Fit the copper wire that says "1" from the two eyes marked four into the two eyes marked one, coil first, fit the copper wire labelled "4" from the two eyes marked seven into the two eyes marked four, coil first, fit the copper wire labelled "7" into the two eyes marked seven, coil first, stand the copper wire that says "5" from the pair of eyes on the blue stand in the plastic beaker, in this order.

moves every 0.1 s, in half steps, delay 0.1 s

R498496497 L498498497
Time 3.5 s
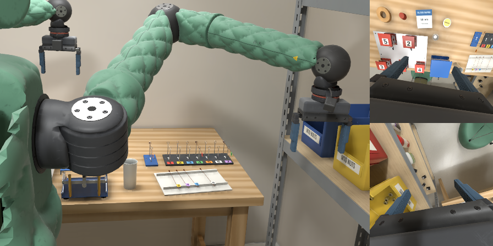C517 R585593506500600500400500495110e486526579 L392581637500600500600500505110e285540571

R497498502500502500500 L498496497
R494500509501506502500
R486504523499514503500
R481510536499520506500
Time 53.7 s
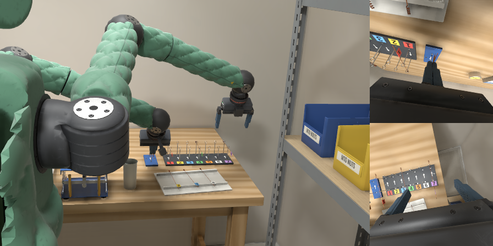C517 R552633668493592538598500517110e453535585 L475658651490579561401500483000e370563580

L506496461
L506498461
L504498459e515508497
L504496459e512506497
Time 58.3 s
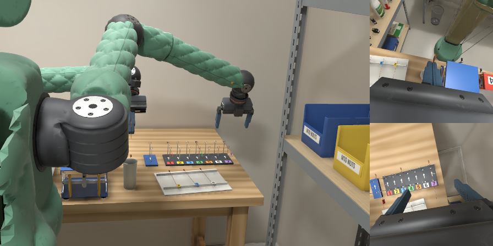C517 R552633668493592538598500517110e453535585 L459621600513573433402501482000e337581584

L497524499e519516500
L496536500499500503500
L496546500
L497552502
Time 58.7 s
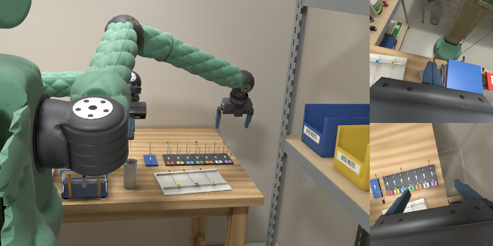C517 R552633668493592538598500517110e453535585 L459627601512572432402499482000e337583584

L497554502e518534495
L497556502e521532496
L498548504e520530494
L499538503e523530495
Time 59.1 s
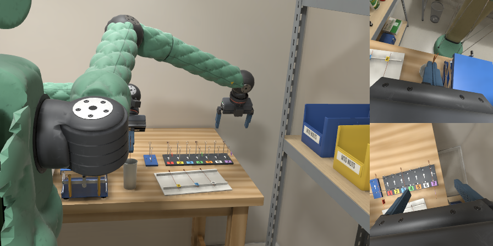C517 R552633668493592538598500517110e453535585 L459640602512572432402499482000e338589583

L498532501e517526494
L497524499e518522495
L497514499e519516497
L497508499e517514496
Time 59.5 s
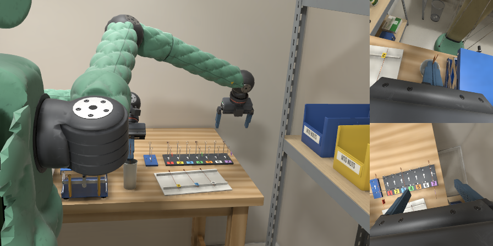C517 R552633668493592538598500517110e453535585 L459646602512572432402499482000e339593582

Le518510498
hold
L498496497
hold
L498496497500500500511
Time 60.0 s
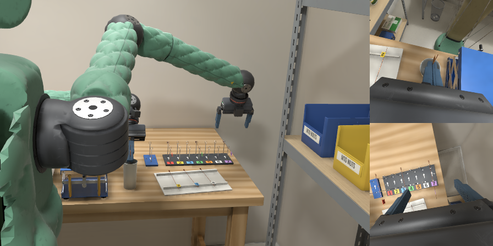C517 R552633668493592538598500517110e453535585 L459647602512572432402499482000e339594582

hold
hold
hold
hold
hold
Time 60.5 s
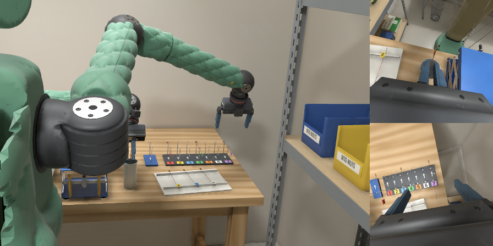C517 R552633668493592538598500517110e453535585 L459647602512572432402499482011e339594582

L498492504
L496482512
L494466523
L492450531
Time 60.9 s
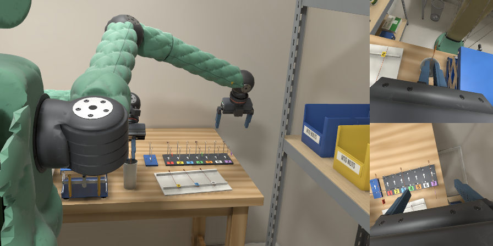C517 R552633668493592538598500517110e453535585 L459646604512572432402499482011e340593582

L491434534e525468503
L492424531502500499540e524460504
L493414526502500499540e527462504
L494410520500500500540e527466502
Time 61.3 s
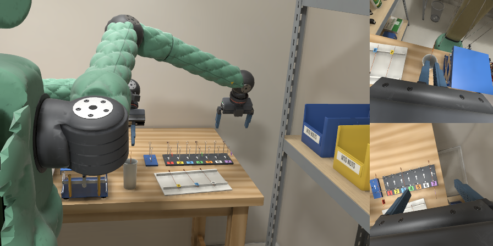C517 R552633668493592538598500517110e453535585 L457633611512573432402499482013e341586583

L494416513500500500540e528464503
L497430509500500500540e523470499
L497450507500500500537e526482500
L497468502
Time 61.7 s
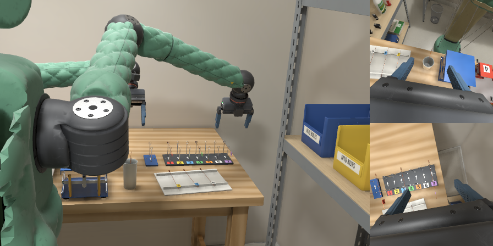C517 R552633668493592538598500517110e453535585 L456617615512573433402499482092e342577584

L497486499
hold
hold
hold
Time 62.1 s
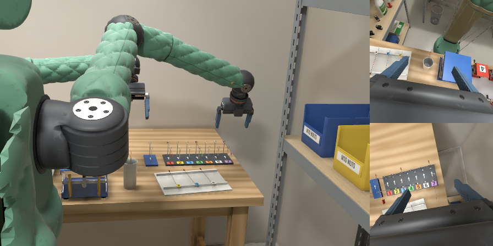C517 R552633668493592538598500517110e453536585 L456613616512573432402499482110e342575584

hold
hold
L498496497
hold
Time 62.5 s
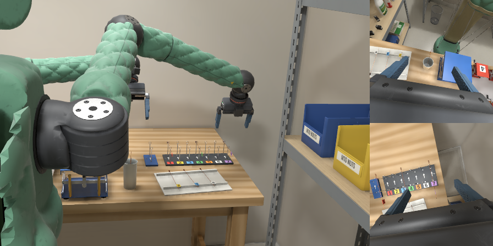C517 R552633668493592538598500517110e453535585 L456613616512573432402499482110e342575584

hold
hold
hold
hold
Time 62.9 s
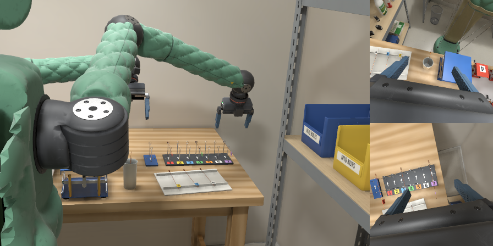C517 R552633668493592538598500517110e453535585 L456613616512573432402499482110e342575584

done
